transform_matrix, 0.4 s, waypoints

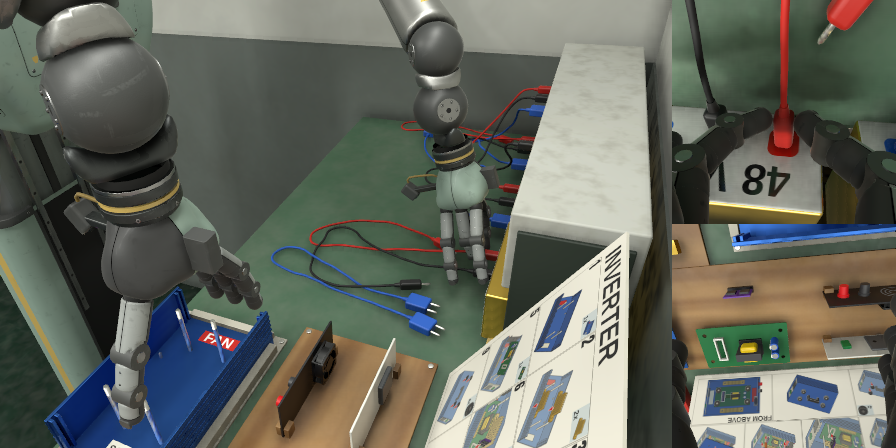R 474 -282 215, 0 0 -100, 0 100 0, 126, tips 0 -75 145, 23 74 147, 0 74 147, -23 74 147. L 652 170 39, 34 -8 -94, 5 100 -7, 14, tips 0 16 143, 23 -78 145, 0 -15 146, -23 -78 145. Base. Camera 759 -521 567, -38 73 -57, 91 42 -7
right matrix: -1.000 0.000 -0.003 0.474 0.000 1.000 0.000 -0.282 0.003 0.000 -1.000 0.215; gripper: 0.126; thumb: 0.000 -0.075 0.145; index: 0.023 0.074 0.147; middle: 0.000 0.074 0.147; ring: -0.023 0.074 0.147
left matrix: -0.939 0.053 0.339 0.652 0.027 0.996 -0.080 0.170 -0.342 -0.066 -0.937 0.039; gripper: 0.014; thumb: 0.000 0.016 0.143; index: 0.023 -0.078 0.145; middle: 0.000 -0.015 0.146; ring: -0.023 -0.078 0.145
base: 0.000 0.000 0.000

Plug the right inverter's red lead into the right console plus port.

right matrix: -1.000 0.000 -0.002 0.474 0.000 1.000 -0.001 -0.282 0.002 -0.001 -1.000 0.214
left matrix: -0.938 0.063 0.341 0.649 0.036 0.996 -0.084 0.171 -0.345 -0.067 -0.936 0.045; gripper: 0.023; thumb: 0.000 0.022 0.144; index: 0.023 -0.099 0.132; middle: 0.000 -0.020 0.146; ring: -0.023 -0.100 0.131
base: 0.001 0.000 -0.001
